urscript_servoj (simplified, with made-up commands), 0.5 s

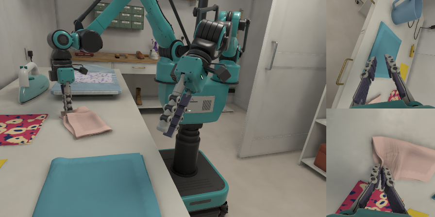R joints 63 41 135 7 89 5, 319 -670 825, 11 5 -99, 92 38 12, 3. L joints -38 67 98 10 51 74, 730 -410 939, 41 -49 -77, 50 -58 64, 26. Torso joints 99. Camera 1128 -553 1136, -89 29 -35, 28 96 8
right: servoj([1.0960, 0.7167, 2.3535, 0.1230, 1.5594, 0.0795])
right: rq_move(249)
left: servoj([-0.6599, 1.1669, 1.7153, 0.1784, 0.8873, 1.2997])
left: rq_move(197)
set_torso([0.099])

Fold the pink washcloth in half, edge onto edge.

right: servoj([1.1345, 0.7183, 2.3610, 0.1196, 1.5651, 0.0415])
right: rq_move(255)
left: servoj([-0.6599, 1.1686, 1.7143, 0.1783, 0.8875, 1.2998])
